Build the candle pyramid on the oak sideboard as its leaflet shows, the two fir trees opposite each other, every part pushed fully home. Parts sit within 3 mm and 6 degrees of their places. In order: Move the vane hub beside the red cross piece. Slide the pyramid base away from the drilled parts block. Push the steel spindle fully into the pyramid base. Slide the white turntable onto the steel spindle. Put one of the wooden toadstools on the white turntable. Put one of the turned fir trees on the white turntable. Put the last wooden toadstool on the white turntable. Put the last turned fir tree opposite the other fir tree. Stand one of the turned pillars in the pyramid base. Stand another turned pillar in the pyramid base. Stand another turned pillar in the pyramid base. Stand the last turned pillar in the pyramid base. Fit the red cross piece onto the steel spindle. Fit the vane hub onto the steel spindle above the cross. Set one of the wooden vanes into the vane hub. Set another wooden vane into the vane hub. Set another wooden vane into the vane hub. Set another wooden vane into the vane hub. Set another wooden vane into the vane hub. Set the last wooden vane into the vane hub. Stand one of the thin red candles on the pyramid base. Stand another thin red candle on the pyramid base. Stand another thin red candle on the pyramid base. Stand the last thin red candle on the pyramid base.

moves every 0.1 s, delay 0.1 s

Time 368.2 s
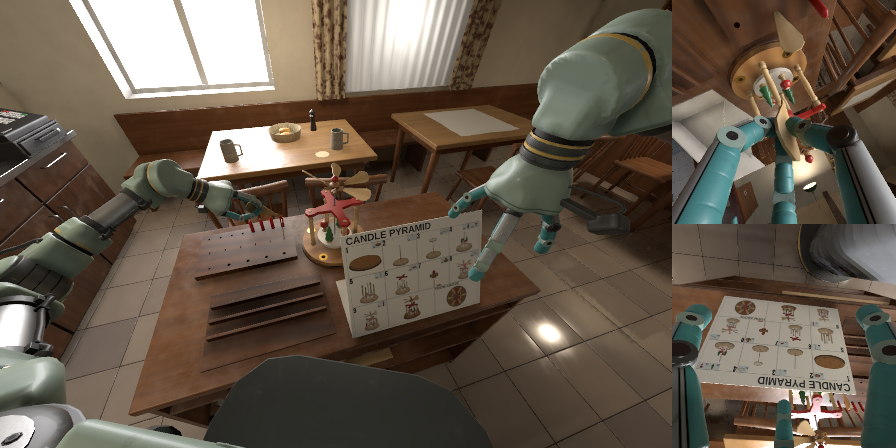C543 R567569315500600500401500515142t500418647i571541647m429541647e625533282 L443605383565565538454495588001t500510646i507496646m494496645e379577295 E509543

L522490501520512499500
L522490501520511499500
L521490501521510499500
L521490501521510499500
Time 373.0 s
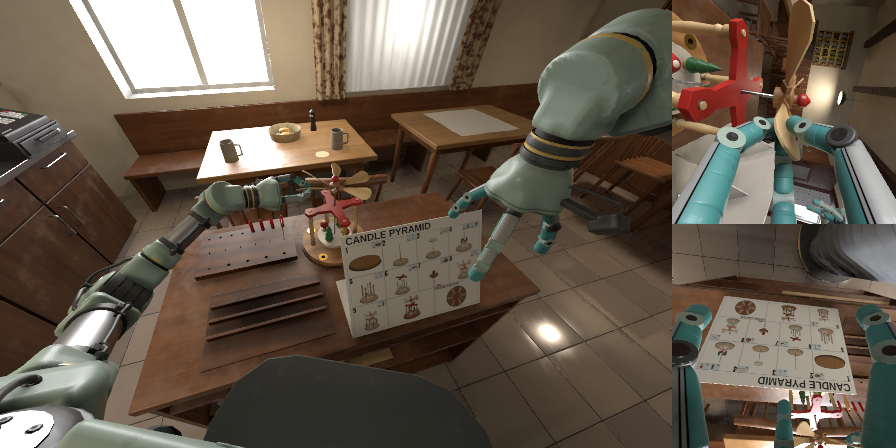C543 R567569315500600500401500515142t500418647i571541647m429541647e624533282 L480596392585521549486420559003t500511647i507495646m493495646e397598302 E509543

Lt500504500i504498500m496498500
L500498498t500506499i506497500m494497500
Lt500504499i506497500
Lt500502500m496498501
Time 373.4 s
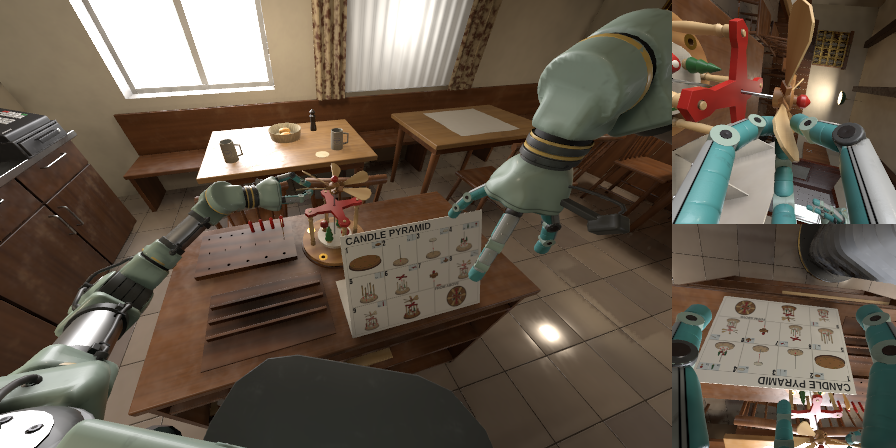C543 R567569315500600500401500515142t500418647i571541647m429541647e624533282 L480595392585521549486420559014t500517647i511492646m488493646e397598302 E509543

Li503499501
L500499499
L498499501500502500500
L496499503500505500500
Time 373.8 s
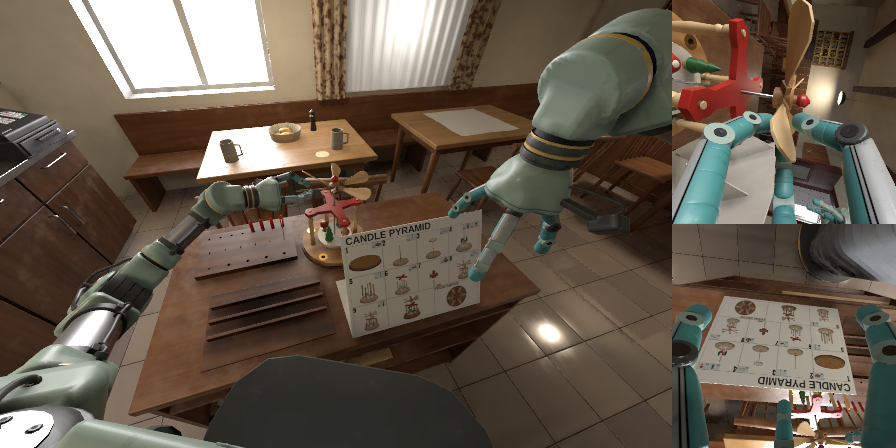C543 R567569315500600500401500515142t500418647i571541647m429541647e624533282 L480596392585521549486420559019t500518647i515491647m486491647e397598302 E509543

L495498508500509502500
L494498512500511505500
L495498516500511509500
L495498518500509512500
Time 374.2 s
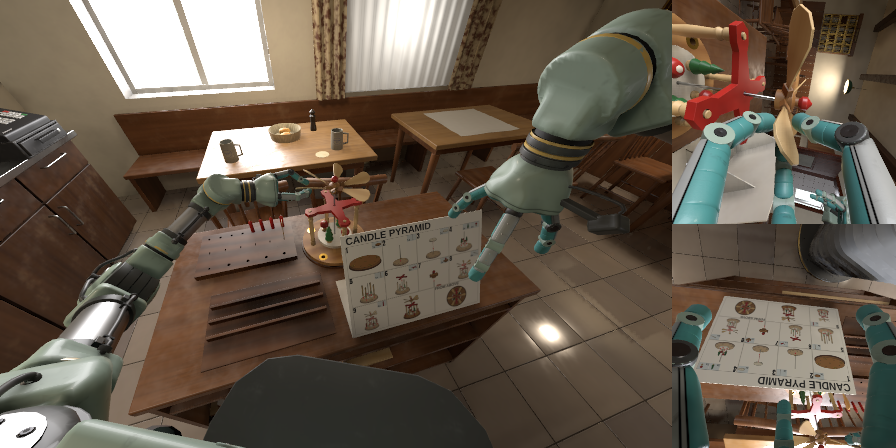C543 R567569315500600500401500515142t500418647i571541647m429541647e625533282 L478596395589524539495420560019t500518647i515491647m486491647e400595306 E509543

L497497519502508515500
L498497519503508515500
L500497520504508515500
L501497520505508515500
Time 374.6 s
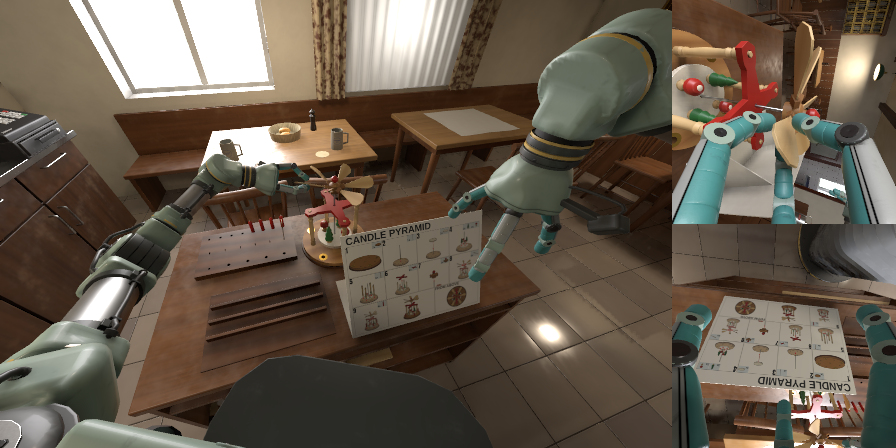C543 R567569315500600500401500515142t500418647i571541647m429541647e624533282 L477596402587538531515419557019t500518647i515491647m486491647e405585315 E509543

L503497520506508515500
L505496519507508514500
L506497517508508512500
L507497514508507510500
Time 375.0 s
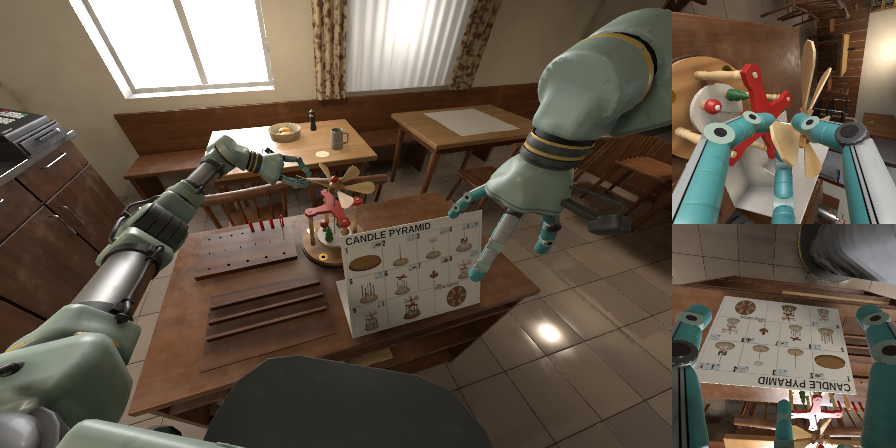C543 R567569315500600500401500515142t500418647i571541647m429541647e624533281 L478596410583550525534420549019t500518647i515491647m486491647e415574324 E509543

L506498509506505507500
L504497505505503505500
L502498501
L500498499
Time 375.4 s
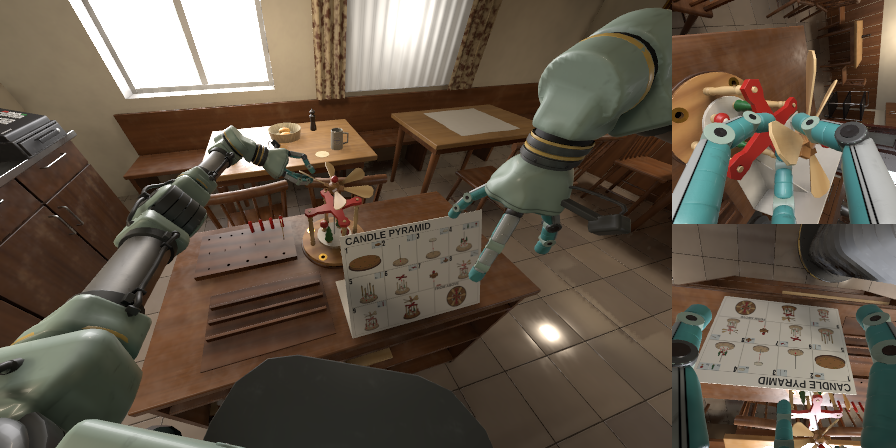C543 R567569315500600500401500515142t500418647i571541647m429541647e624533281 L480596414580555524543420540019t500518647i515491647m486491647e425567329 E509543

L500499497500500501500
hold
hold
L501498497
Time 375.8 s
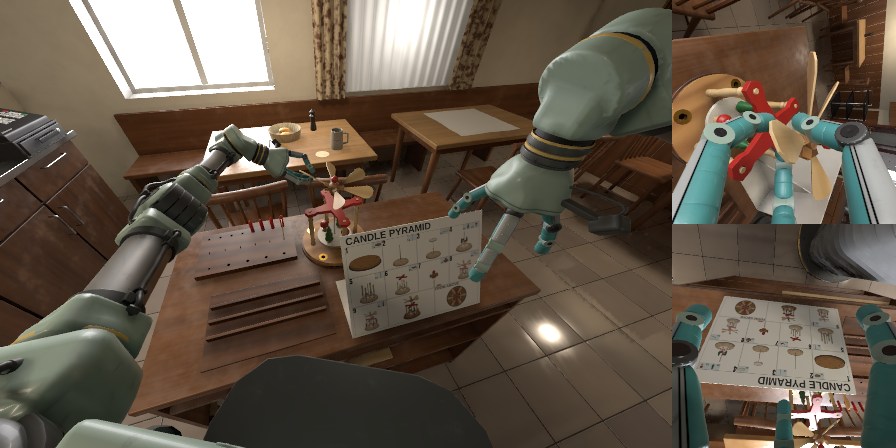C543 R567569315500600500401500515142t500418647i571541647m429541647e624533281 L480596414579556524545420540019t500518647i515491647m486491647e426566329 E509543

hold
L497495496
L490491494
L482485492m499500500
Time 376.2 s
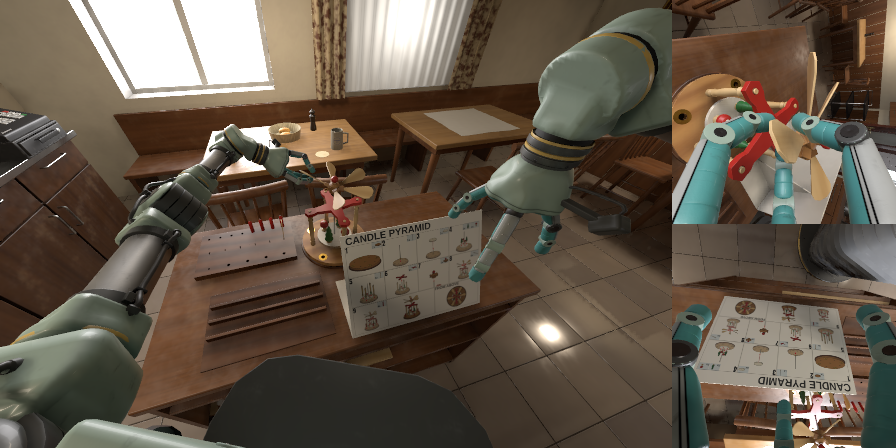C543 R567569315500600500401500515142t500418647i571541647m429541647e624533281 L479595414579556524545420540019t500518647i515491647m486491647e426566329 E509543

L478479490
L480470491
L488459494
L496452496
